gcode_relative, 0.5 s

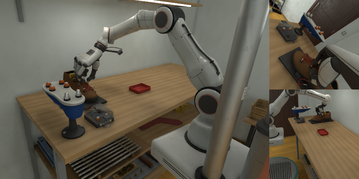R 671 257 94, 17 18 -97, -39 92 10, 4, tips 24 48 155, 25 86 157, 9 62 105, -14 57 94, -30 56 85. Base. Camera -253 597 445, 75 -55 -37, -58 -82 4

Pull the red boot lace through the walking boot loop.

G91 G1 X-0.5 Y-8.9 Z22.3 A-0.3 B2.9 C-6.1 S4.0
